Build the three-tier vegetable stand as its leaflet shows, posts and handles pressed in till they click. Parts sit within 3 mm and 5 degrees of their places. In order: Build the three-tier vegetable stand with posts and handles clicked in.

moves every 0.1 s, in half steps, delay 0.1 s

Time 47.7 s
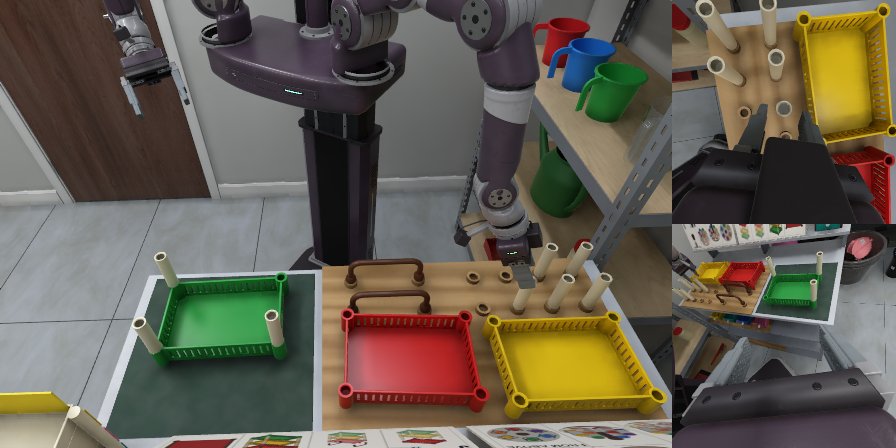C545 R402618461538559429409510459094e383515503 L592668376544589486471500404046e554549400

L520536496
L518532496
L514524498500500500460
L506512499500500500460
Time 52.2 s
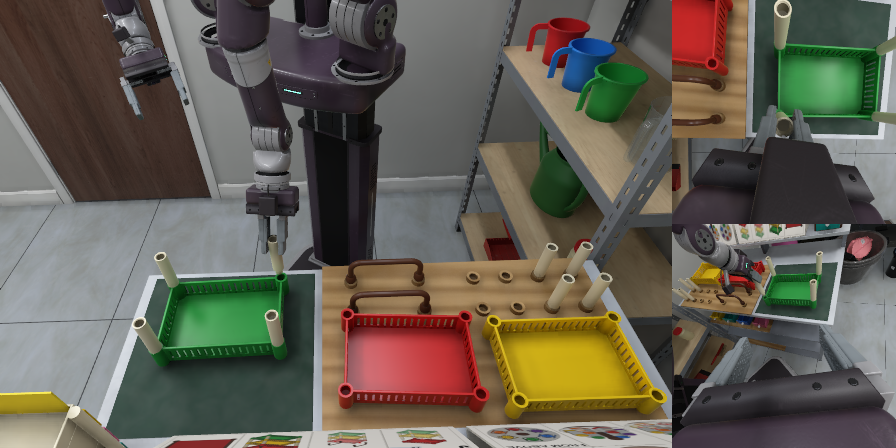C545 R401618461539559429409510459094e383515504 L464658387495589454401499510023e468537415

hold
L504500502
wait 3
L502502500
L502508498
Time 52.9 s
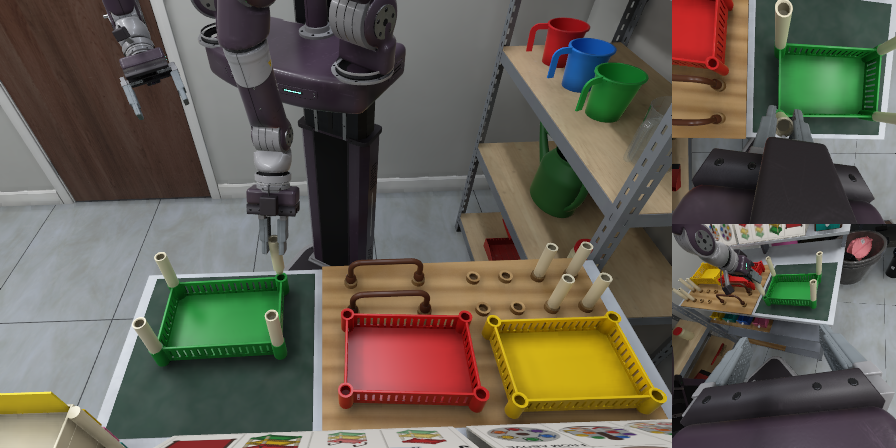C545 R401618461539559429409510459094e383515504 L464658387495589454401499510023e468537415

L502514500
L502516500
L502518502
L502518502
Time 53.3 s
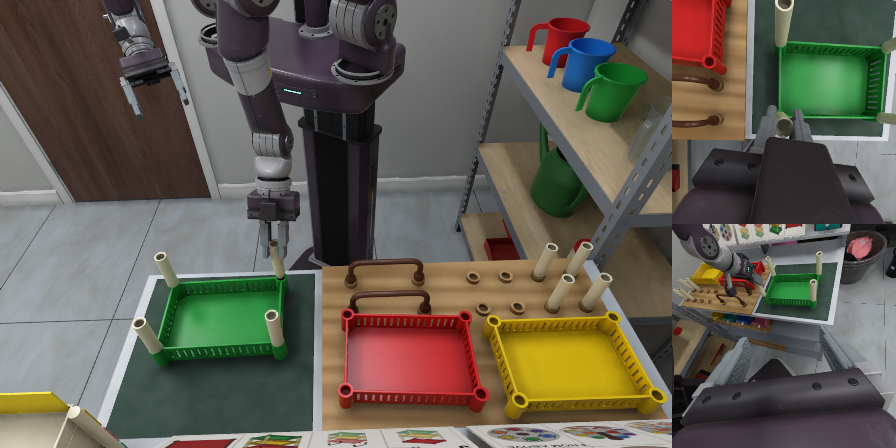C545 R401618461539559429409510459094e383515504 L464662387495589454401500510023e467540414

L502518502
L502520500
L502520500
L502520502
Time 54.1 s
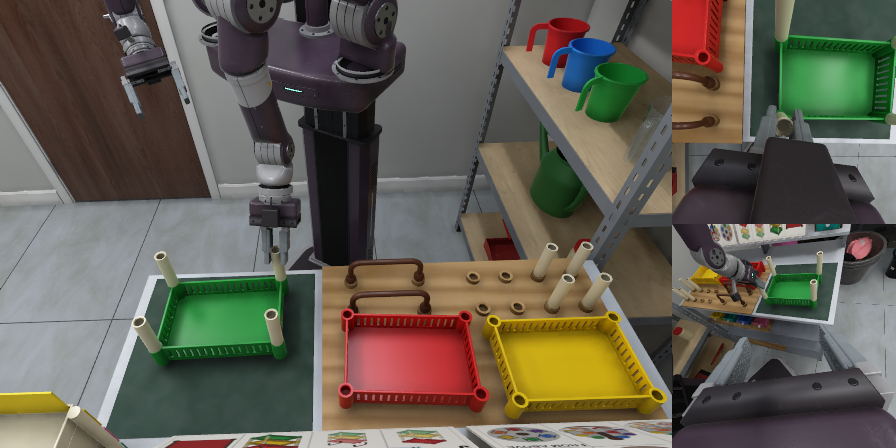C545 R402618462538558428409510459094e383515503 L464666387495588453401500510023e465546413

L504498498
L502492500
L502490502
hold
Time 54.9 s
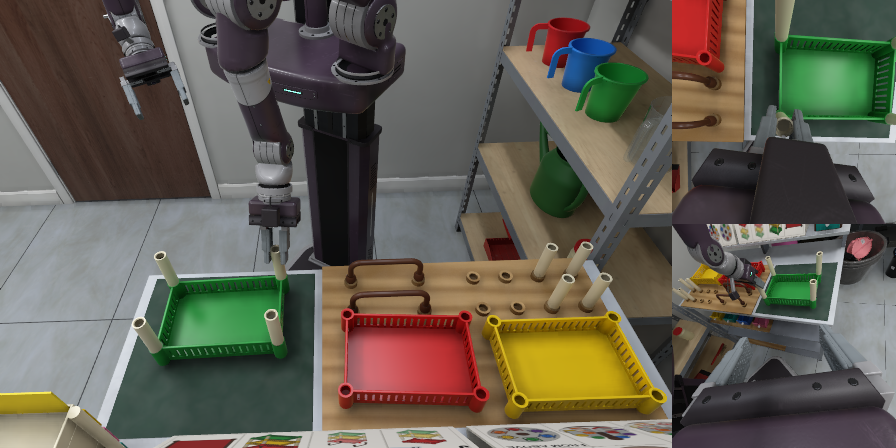C545 R401618461539559429409510459094e384515504 L464665387495589454401500510023e466544413

L502520502
L502522502
L502514500
L502506500502500500523
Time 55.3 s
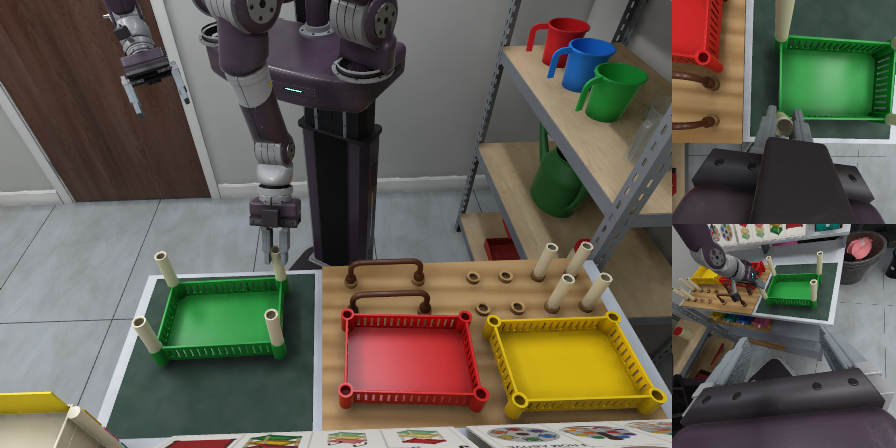C545 R402617462539558428409510459094e383515503 L464666387495588452401500510023e465546413

L502502500
L502498498
hold
hold
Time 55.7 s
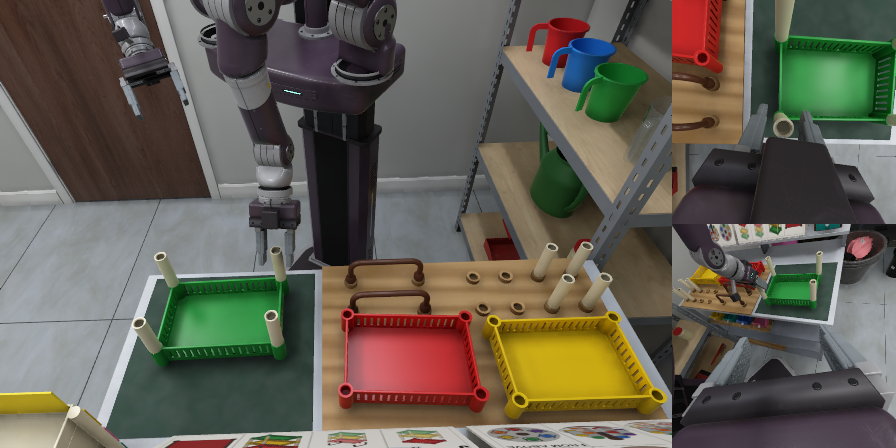C545 R401618461539559429409510459094e384515504 L464666387495588453401500510046e466546413

hold
hold
hold
hold
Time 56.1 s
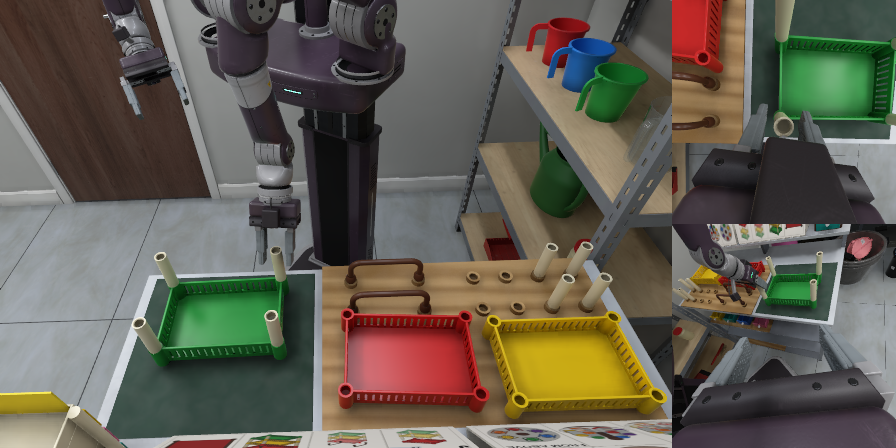C545 R401618461539559429409510459094e384515504 L464666387495588453401500510046e466546413

hold
L505480511500500500490
L510458519
L524448515
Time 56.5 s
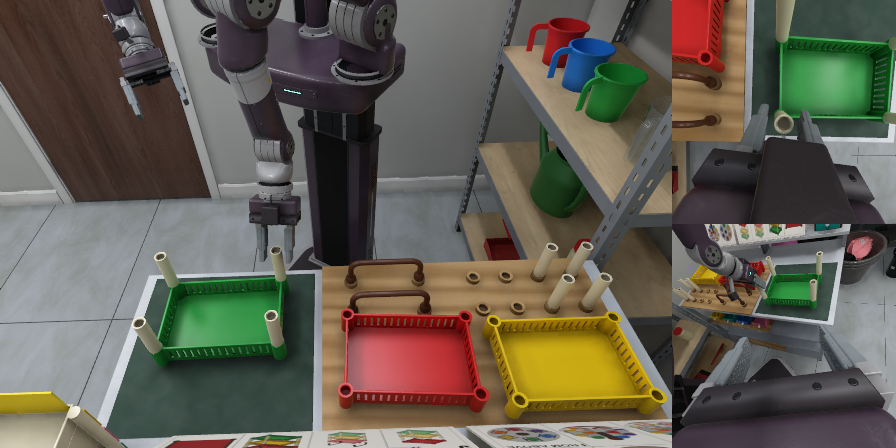C545 R401618461539559429409510459094e383515504 L465663388495588453401500510036e466544413

L541450503
L566468482
L590488461500498500500
L603504452500496500500
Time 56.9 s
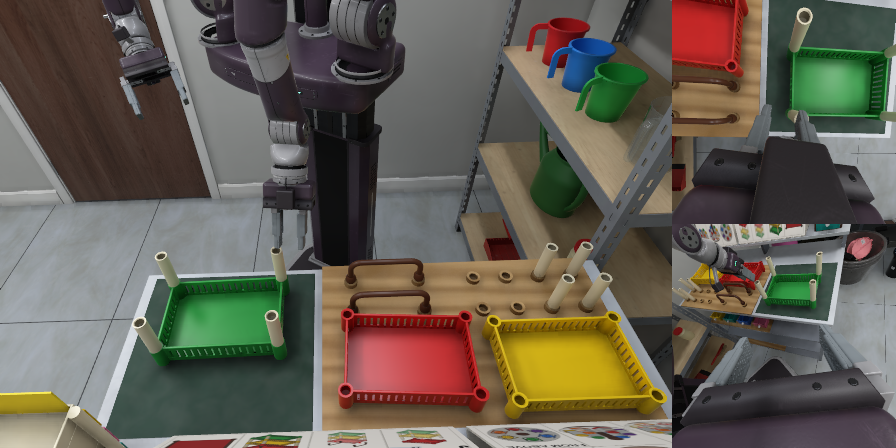C545 R401618461539558429409510459094e383515504 L475655387495588453401500510036e474535413

L605512450498496500500
L605516452498496498500
L603514454498494498500
L605514454
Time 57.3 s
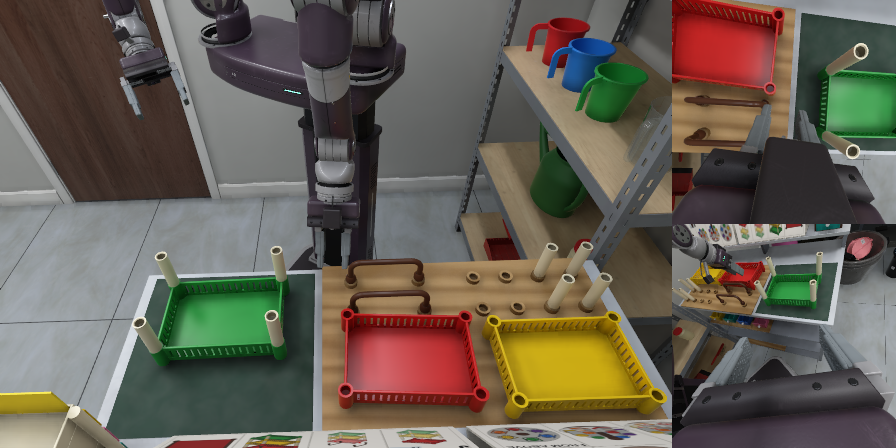C545 R402618461539559429409510459094e383515504 L497658375496588453400500508036e496537401

L606514456498494498500
L606514456498494498500
L606514456498494500500
L608518457498494500500
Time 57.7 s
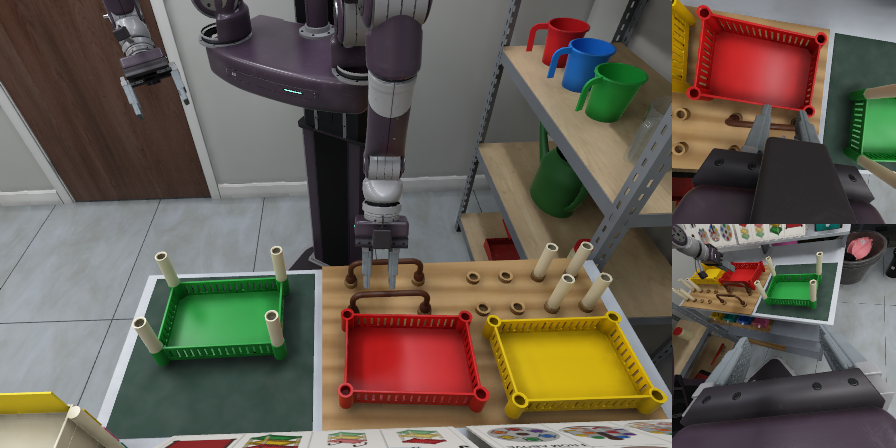C545 R402618461539559429409510459094e383515504 L519661365497588452400500505036e518540396

L608518457498494498500
L606520458
L606522460498496498500
L606524460498494498500
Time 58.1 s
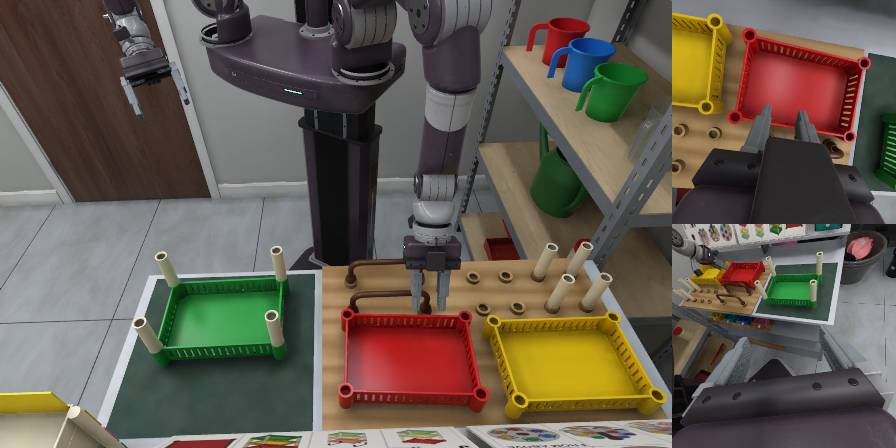C545 R402617461539559429409510459094e383515504 L539665357499587451400499502036e536546396

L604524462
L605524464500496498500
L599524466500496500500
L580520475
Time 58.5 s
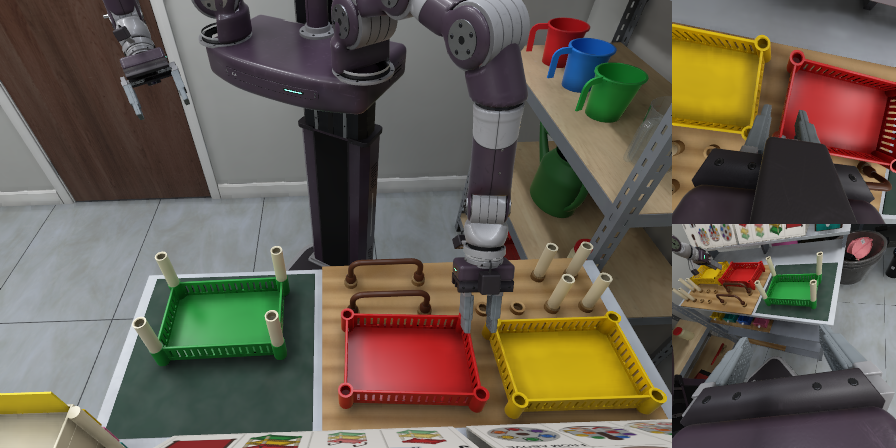C545 R402617461539559429409510459094e383515504 L564671347500587450400500499036e550554396

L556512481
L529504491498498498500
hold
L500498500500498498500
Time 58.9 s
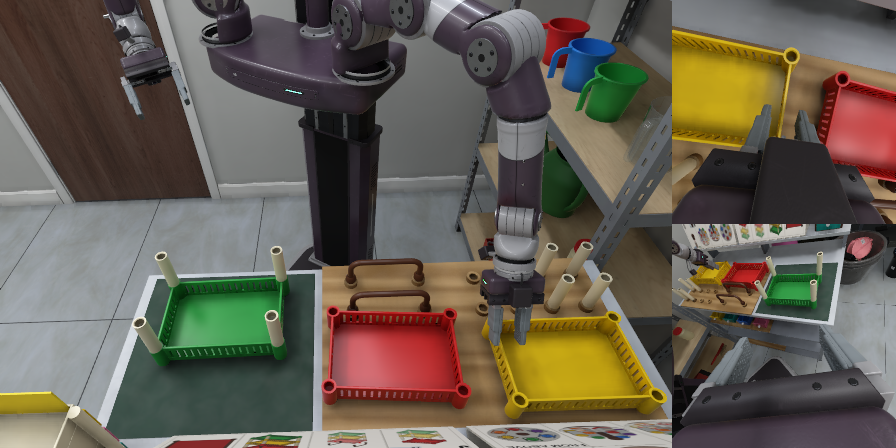C545 R402617461538559429409510459094e383515504 L575674344501586450400500498036e557560396

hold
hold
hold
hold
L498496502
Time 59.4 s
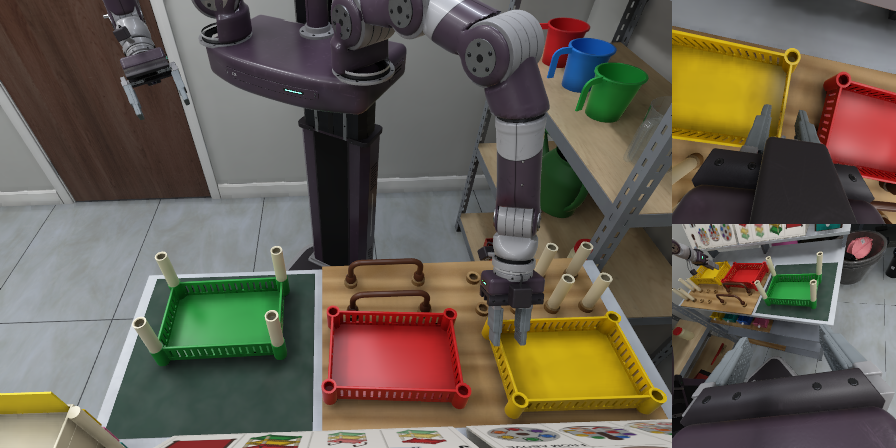C545 R402617461538559429409510459094e383515504 L575674344502587450400500497036e557560396

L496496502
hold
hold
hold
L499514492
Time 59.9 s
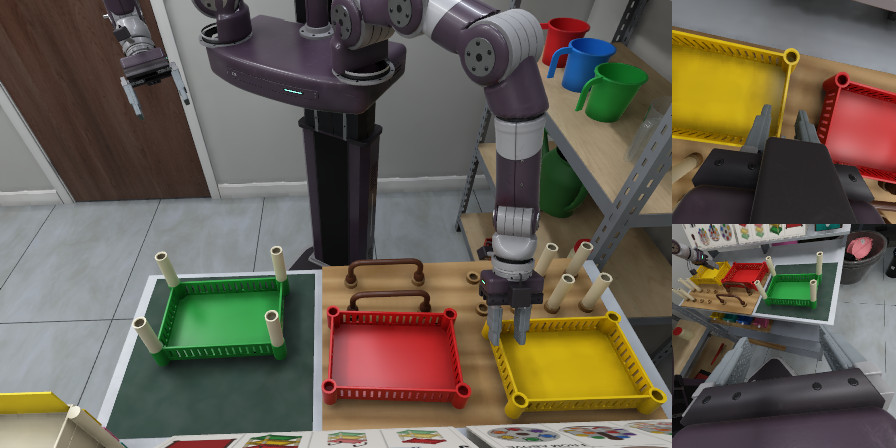C545 R402618461538559429409510459094e383515504 L574674344502587450400500497036e557560396

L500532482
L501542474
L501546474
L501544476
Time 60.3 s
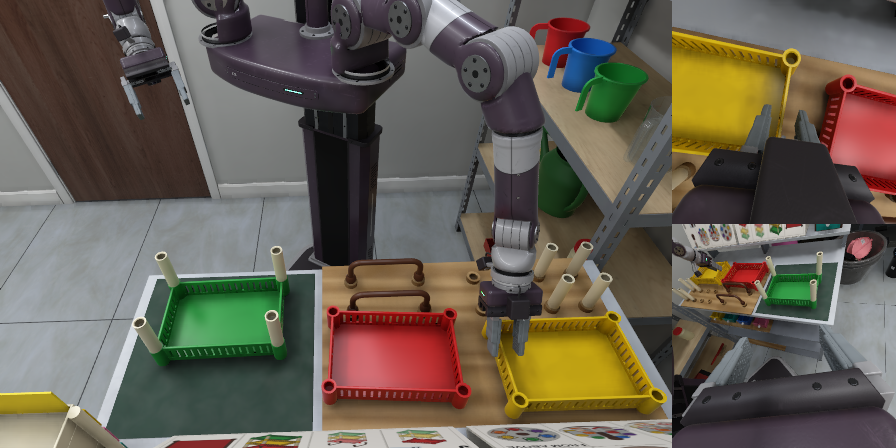C545 R402617461538559429409510459094e383515504 L574680340501587450400500498036e556567394

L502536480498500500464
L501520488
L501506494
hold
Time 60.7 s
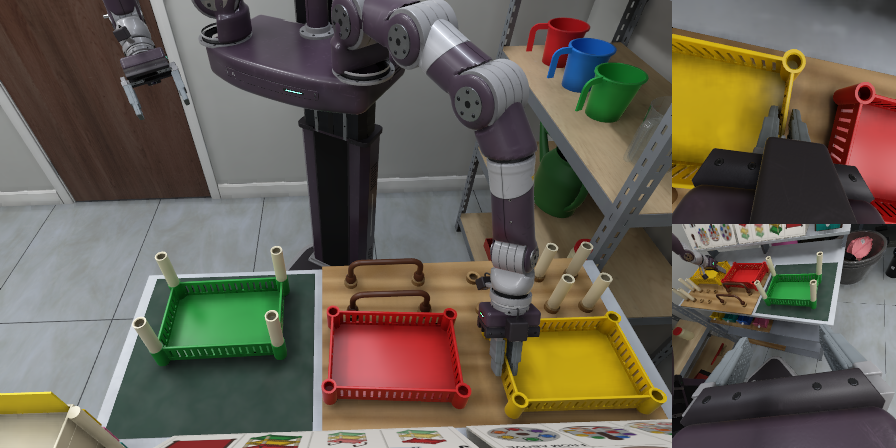C545 R402618461538559429409510459094e383515504 L574688336501587450400500498018e555577393

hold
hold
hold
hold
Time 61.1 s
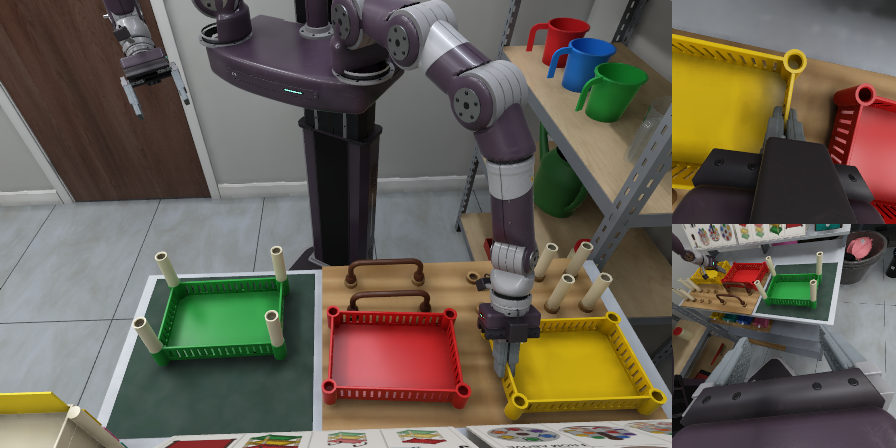C545 R402618461538559429409510459094e383515504 L574688335501586450400500498008e555577393

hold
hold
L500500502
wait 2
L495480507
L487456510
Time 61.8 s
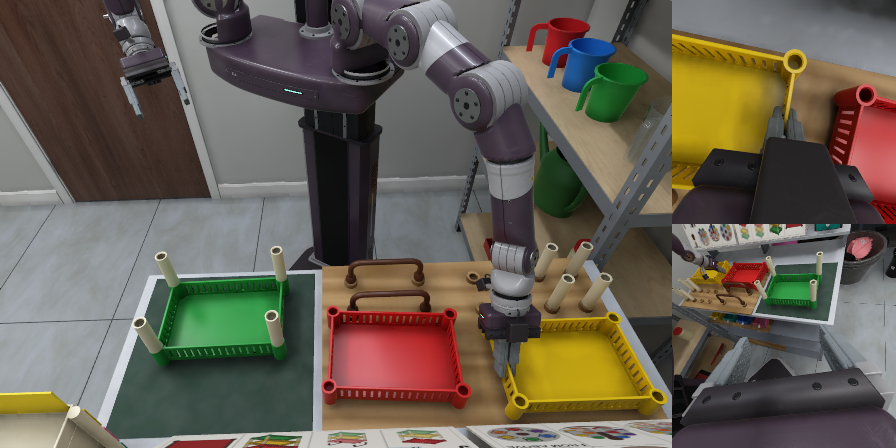C545 R402618461538559429409510459094e383515504 L574688335501586449400500498008e555577393

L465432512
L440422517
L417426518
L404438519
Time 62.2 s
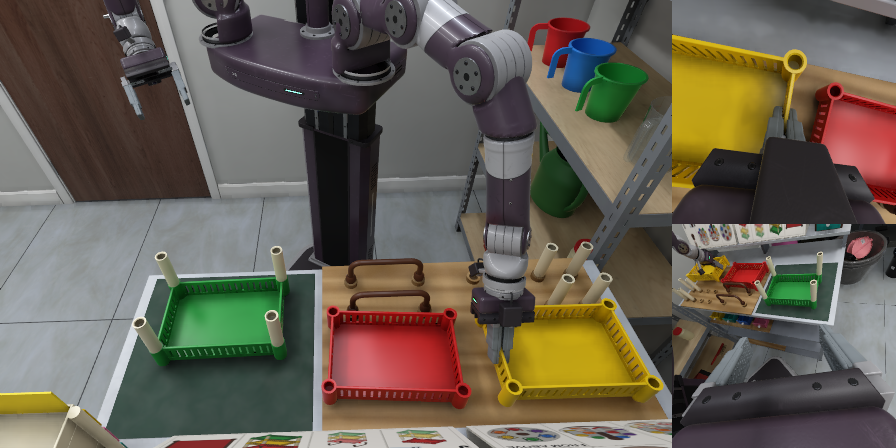C545 R402617461538559429409510459094e383515504 L570678337501586449400500497008e552563392

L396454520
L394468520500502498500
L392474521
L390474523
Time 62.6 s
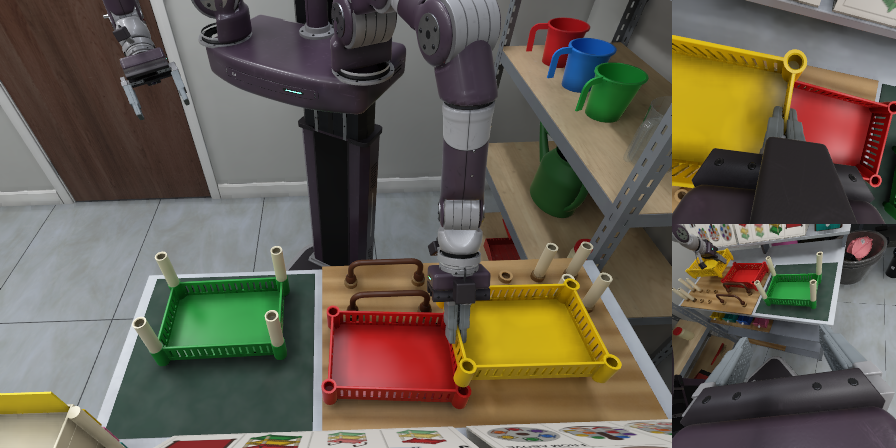C545 R402618461538559429409510459094e383515503 L546666342502586449400500497008e537550392

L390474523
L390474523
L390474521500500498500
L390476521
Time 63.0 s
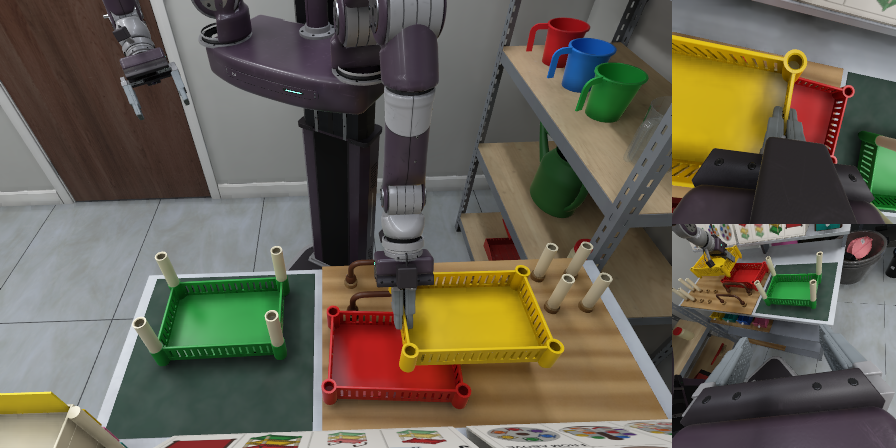C545 R402618461538559429409510459094e383515503 L523661346502586450400501497008e520544393

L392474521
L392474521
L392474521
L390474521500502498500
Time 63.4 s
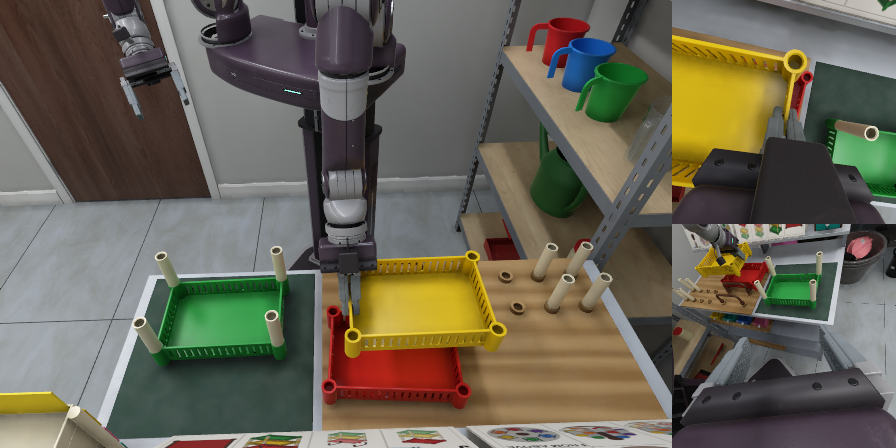C545 R402618461538559429409510459094e384515503 L500656351503586450400501496008e501539396

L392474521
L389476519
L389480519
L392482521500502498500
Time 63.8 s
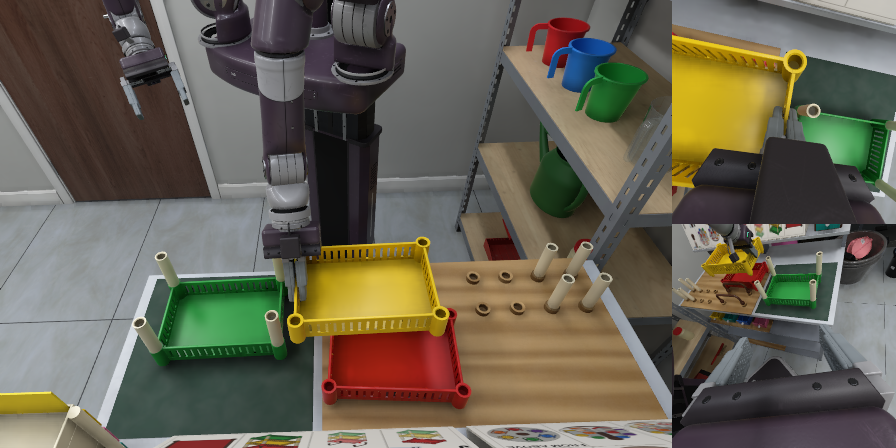C545 R402618461538559429409510459094e384515504 L476652355504586450400502496008e483535402

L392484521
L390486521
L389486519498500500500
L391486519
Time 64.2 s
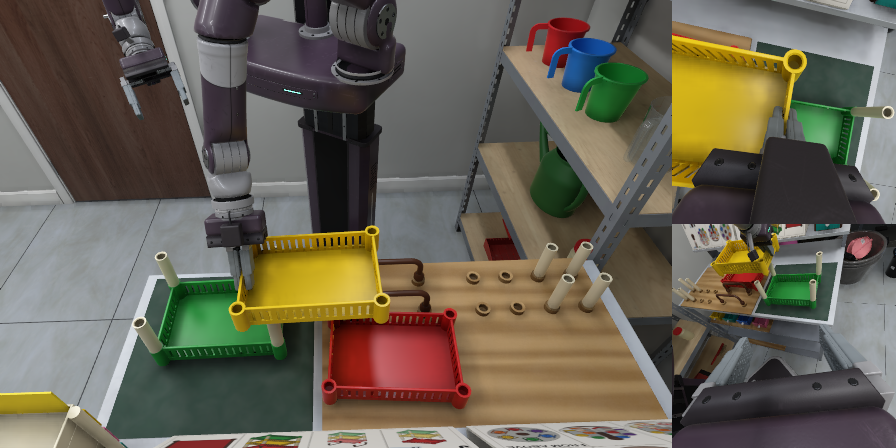C545 R401618461538559429409510459094e384515504 L452649360505586450400503496008e467534408

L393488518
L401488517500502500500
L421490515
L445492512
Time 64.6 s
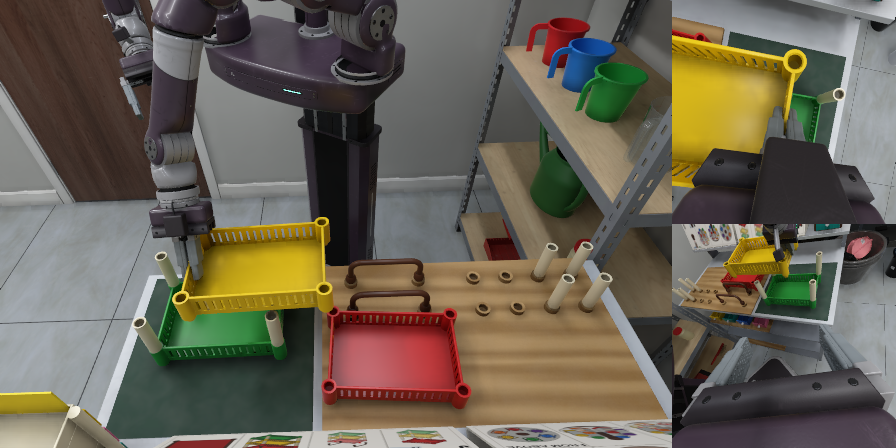C545 R401618461538559429409510459094e384515504 L429646364505586449400503495008e454537415

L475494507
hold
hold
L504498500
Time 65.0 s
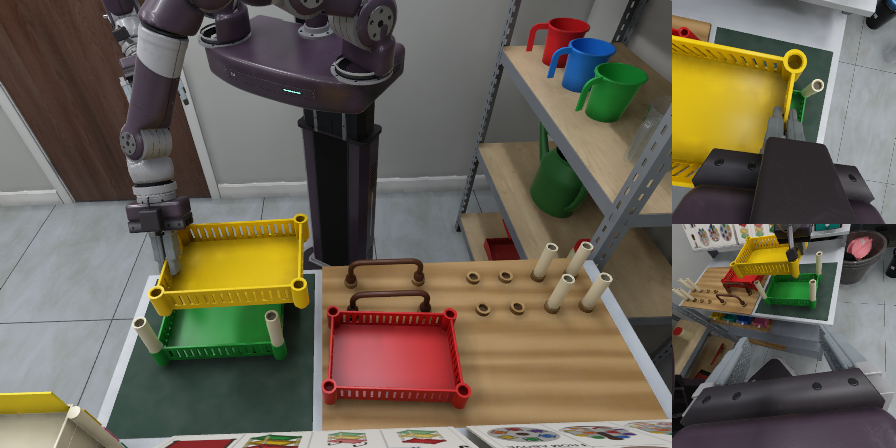C545 R401618461539559429409510459094e384515504 L421646366504586449400503496008e451538418

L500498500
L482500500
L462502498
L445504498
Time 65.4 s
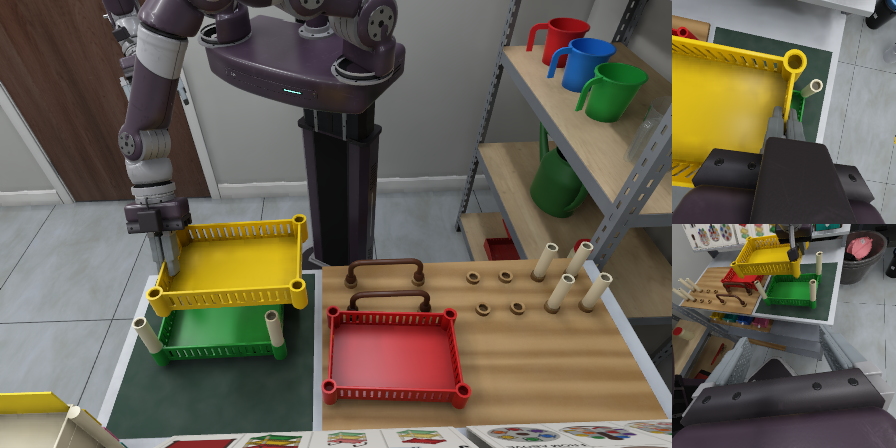C545 R401618461539559429409510459094e383515504 L419646365504586449400503496008e451540418

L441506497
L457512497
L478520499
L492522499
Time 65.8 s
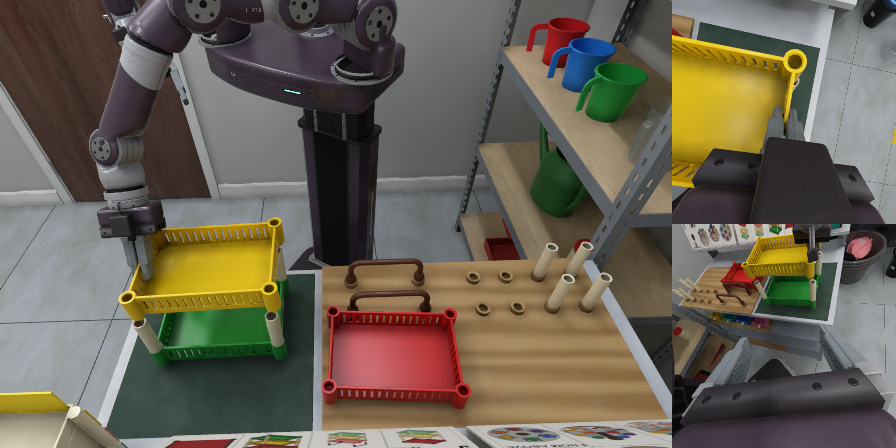C545 R401618461539559429409510459094e384515504 L408648365505586450400503496008e446548419

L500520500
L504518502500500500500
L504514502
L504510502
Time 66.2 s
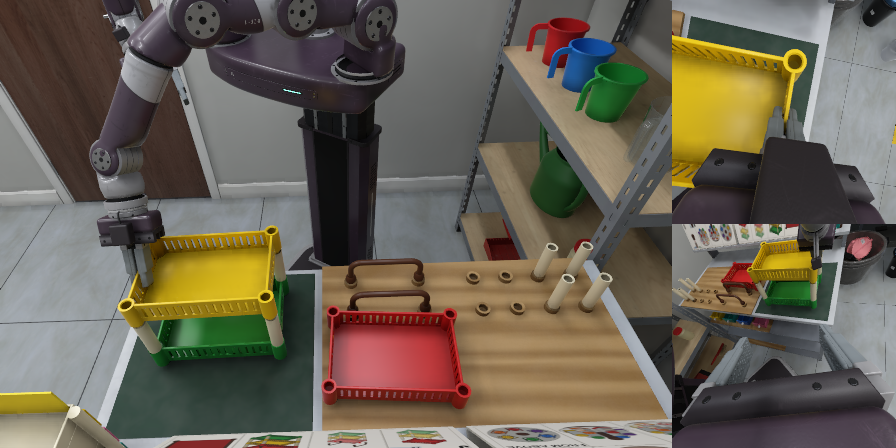C545 R401618461539559429409510459094e384515504 L406653365504586450400503496008e445552419

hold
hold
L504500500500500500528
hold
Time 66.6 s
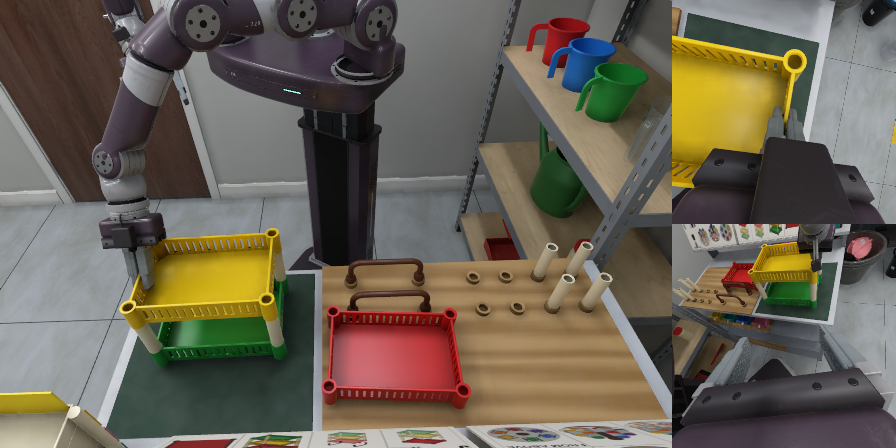C545 R401618461539559429409510459094e384515504 L406654365504586450400502496008e445553419

hold
L502498502
hold
hold
hold
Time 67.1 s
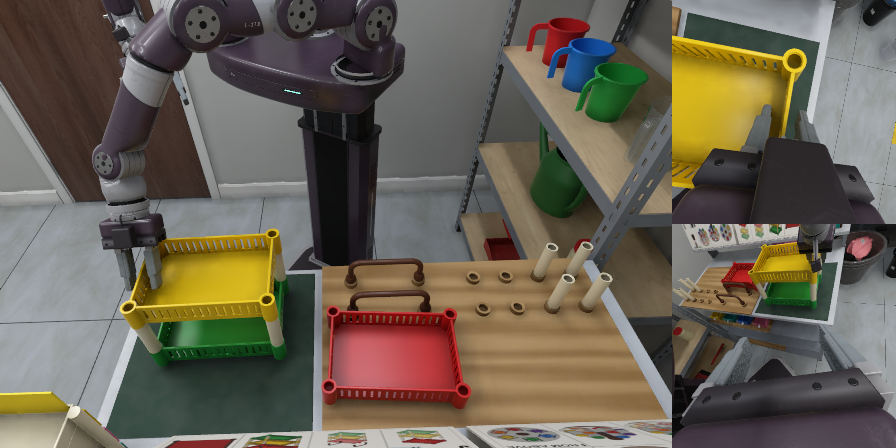C545 R401618461539558429409510459094e384515504 L406654365504586450400502496036e445554419

hold
L504498500
L506498499
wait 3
L503478512500500500510
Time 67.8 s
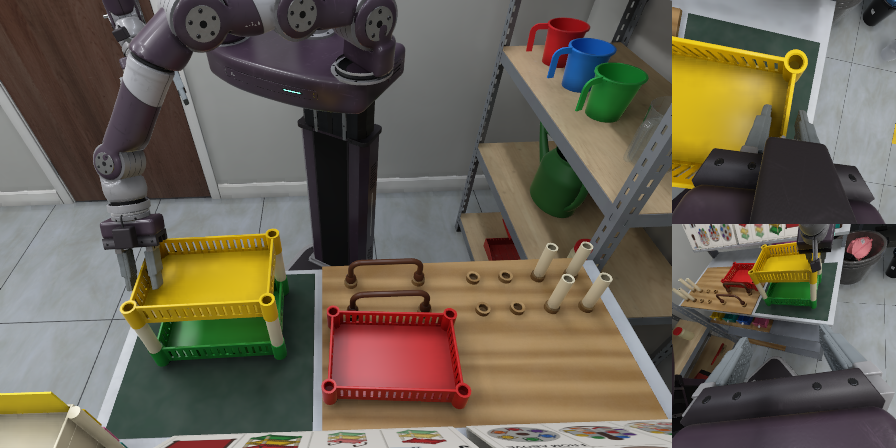C545 R401618461539559429409510459094e384515504 L407654364504586450400502496036e445553418

L505460522
L511446527
L523444526500498500500
L552456510500492500500
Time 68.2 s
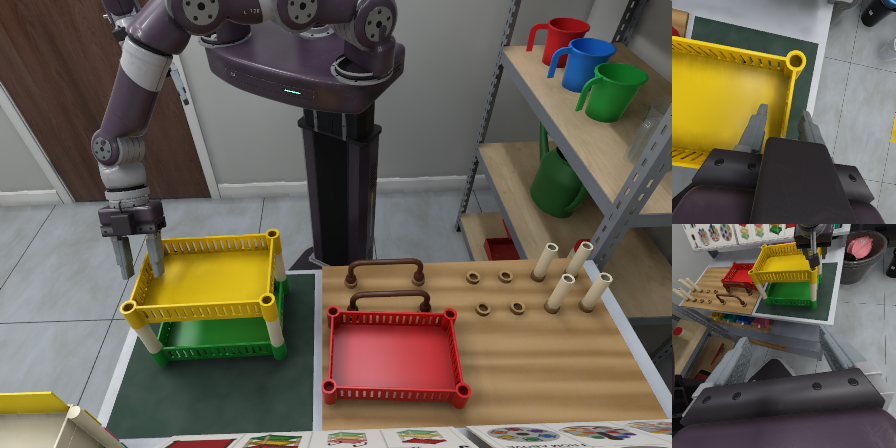C545 R401618461539558429409510459094e384515504 L407648368504586449400502496046e446546421

L581472491500490500500
L602488478500486500500
L612496475500484500500
L614498477500482498500
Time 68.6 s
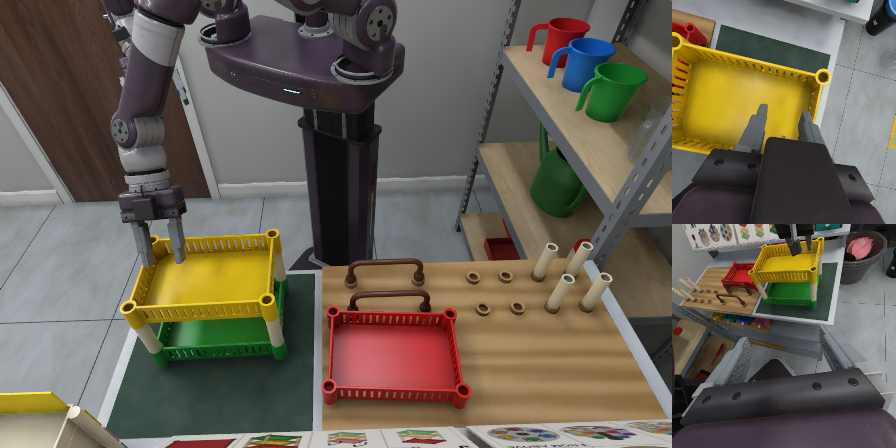C545 R401618461539558429409510459094e384515504 L419641368506586449400501491046e452535419

L617498481500480498500
L615498485500478500500
L617498486500476500500
L619500488500474498500
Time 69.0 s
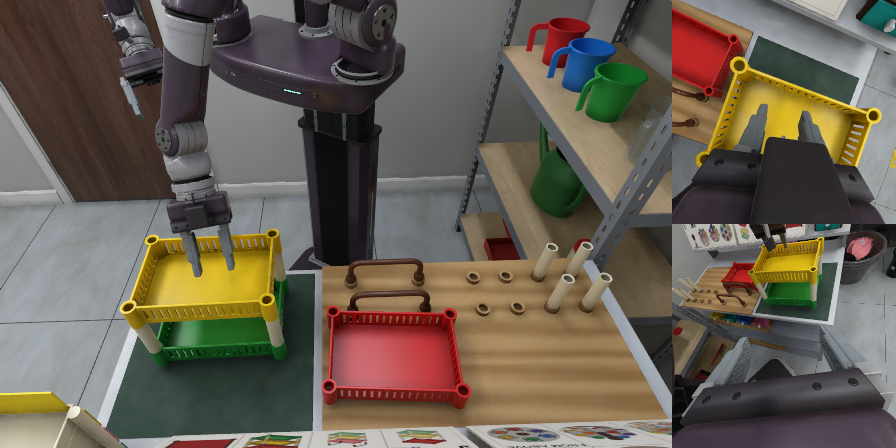C545 R401618461539558429409510459094e383515504 L446641362513586451403501476046e462530413

L618500490500474498500
L618502494500474500500
L619506498498472500500
L617512503498470500500
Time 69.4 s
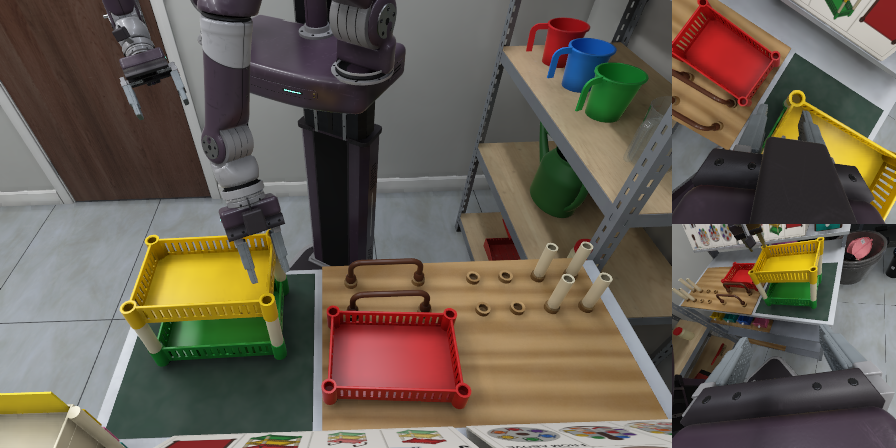C545 R401618461539558429409510459094e383515504 L470642359522586454409501458046e473527407

L615516505500470500500
L616516509500470498500
L616518511500470498500
L614518513498470500500
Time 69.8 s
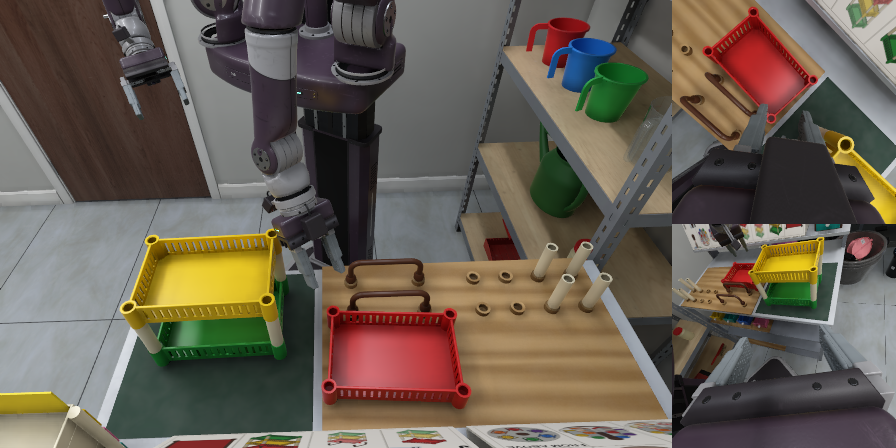C545 R402618461539558429409510459094e383515504 L495645360531586460420501440046e485528401

L615518517498470500500
L613516521500470498500
L611518523500470498500
L612518525500470500500
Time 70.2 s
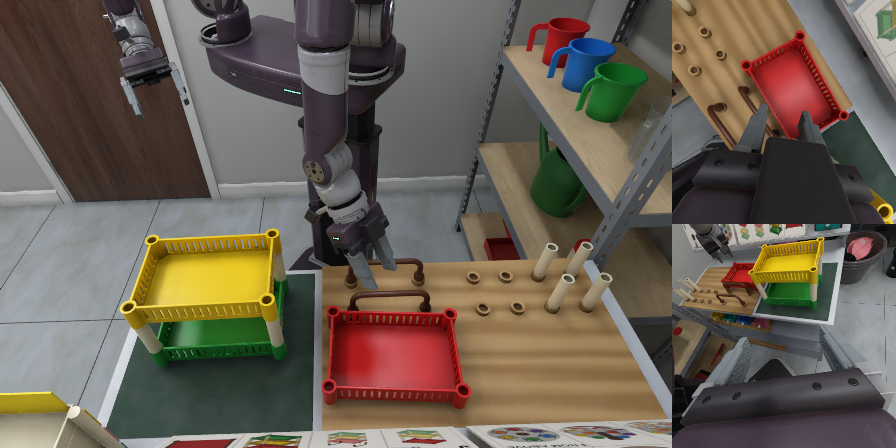C545 R402618461539558429409510459094e383515504 L519649362539586467435501424046e499531396

L612518529500470500500
L610518532500470498500
L609518534498472498500
L607518538498474498500
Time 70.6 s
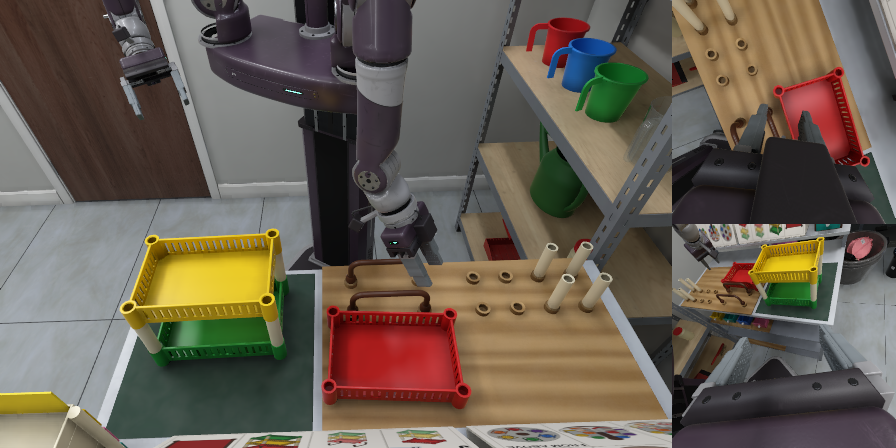C545 R402618461539559429409510459094e383515504 L543653368545586477453501412046e516535394

L607516540500474500500
L606516542500476500500
L606518544500478498500
L604518546500478498500
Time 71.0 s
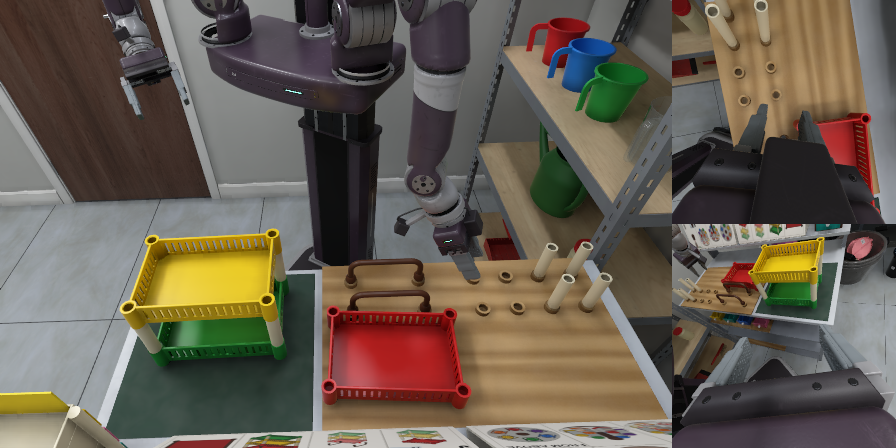C545 R402618461539559429409510459094e383515504 L566657375548586485470500405046e534539396

L602518549500480498500
L600518551500482498500
L599516551500484498500
L597516551500484500500
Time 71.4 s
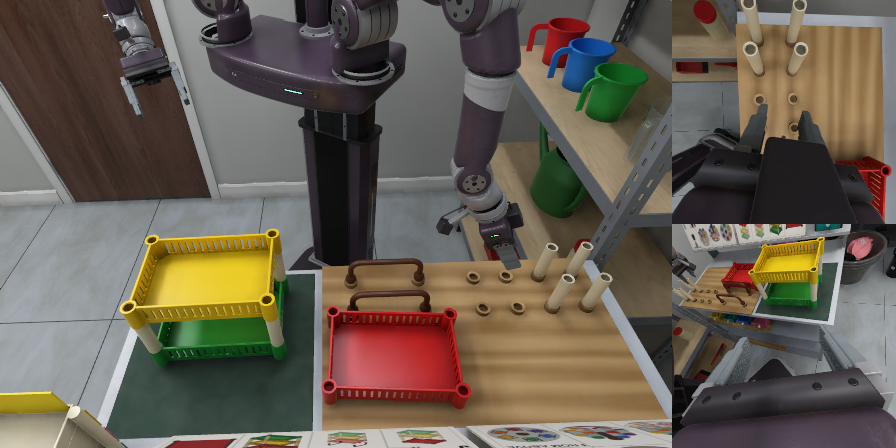C545 R402618461539559429409510459094e383515504 L588662385550586492484500401046e551544402

L590516550500486500500
L569512542500490498500
L548506531500494498500
L526502515
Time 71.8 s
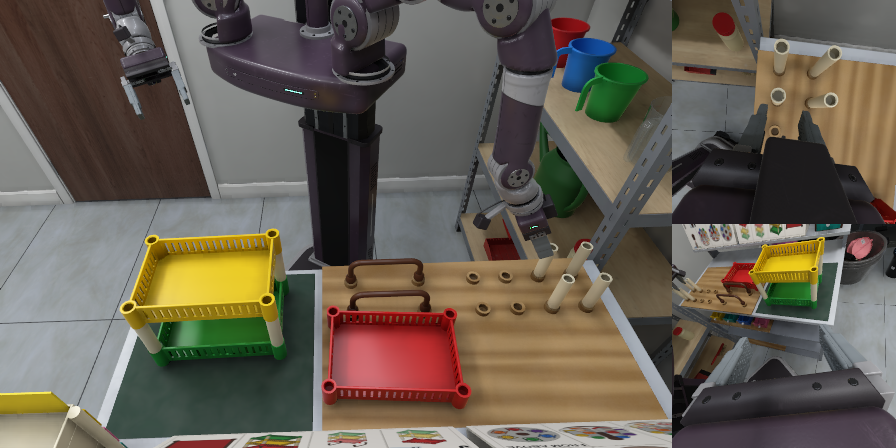C545 R402617461538559429409510459094e383515504 L606666395550586497494500400046e564548409

hold
hold
hold
hold
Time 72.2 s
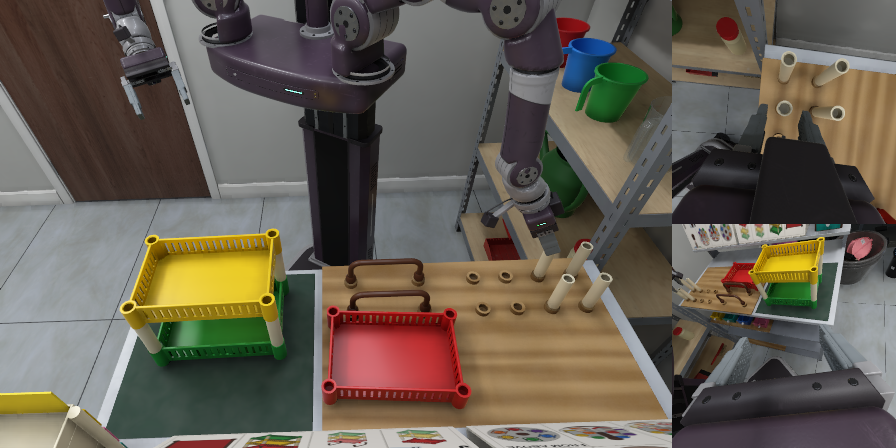C545 R402617461538559429409510459094e383515504 L610666397551586497495500400046e566549411

hold
L496498500
hold
hold
hold
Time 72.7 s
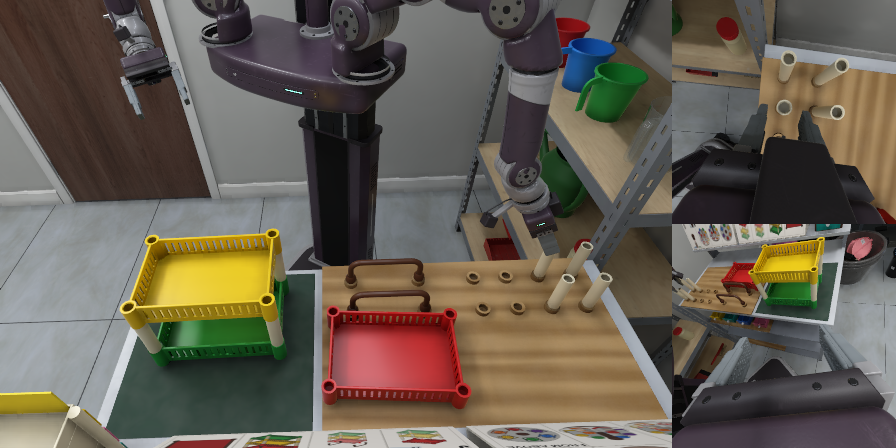C545 R402617461538559429409510459094e383515504 L609666397551586497495500400046e566549411

L504510502
Re502500500 L512522501e516522496
L518532500
L520536500
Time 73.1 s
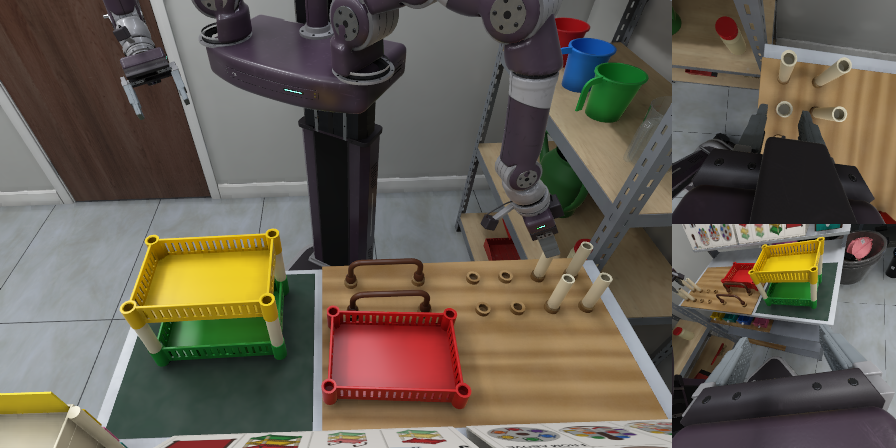C545 R402618461538559429409510459094e384515504 L610668397551586497495500400046e567552411

L520532500
L514524500498500500460
L508512501498500498460
L502502500500500498466
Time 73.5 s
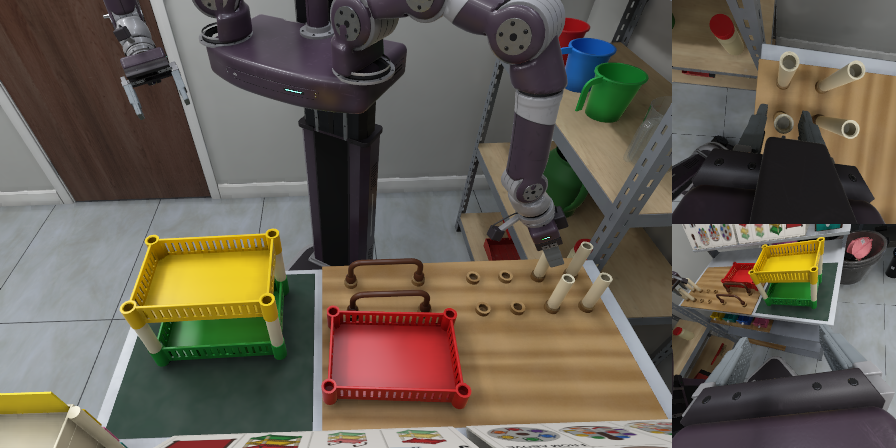C545 R402617461538559429409510459094e384515504 L615676396550586497495500400034e570559411

L500500500
hold
hold
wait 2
L498478502
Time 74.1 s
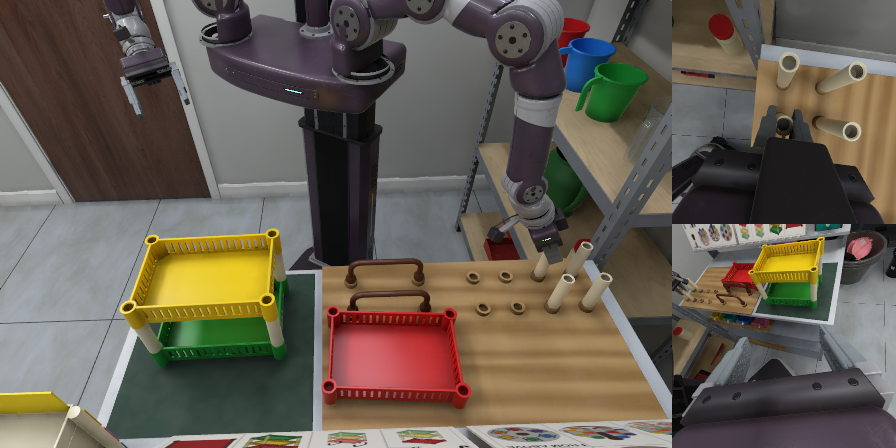C545 R402618461538559429409510459094e384515504 L615676396551586497495500400023e570560411

L494456501
L481440492500502500500
L460438484500506500500
L432446472500510500500
